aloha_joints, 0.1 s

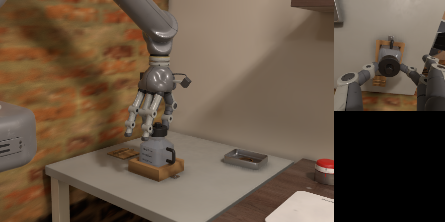R joints -32 47 -34 91 15 60 147, 658 95 143, 1 0 -100, -100 -6 -1, 53, tips 0 -40 176, 30 95 176, 0 37 178, -30 95 176. Torso joints 912. Base. Camera -159 -594 420, 76 61 -21, 63 -78 3
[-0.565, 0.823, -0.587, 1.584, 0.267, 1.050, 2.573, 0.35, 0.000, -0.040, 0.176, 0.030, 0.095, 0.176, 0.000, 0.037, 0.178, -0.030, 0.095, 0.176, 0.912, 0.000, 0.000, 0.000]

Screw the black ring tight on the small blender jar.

[-0.563, 0.825, -0.584, 1.583, 0.265, 1.050, 2.568, 0.60, 0.000, -0.073, 0.182, 0.030, 0.092, 0.177, 0.000, 0.062, 0.183, -0.030, 0.092, 0.177, 0.912, 0.000, 0.000, 0.000]
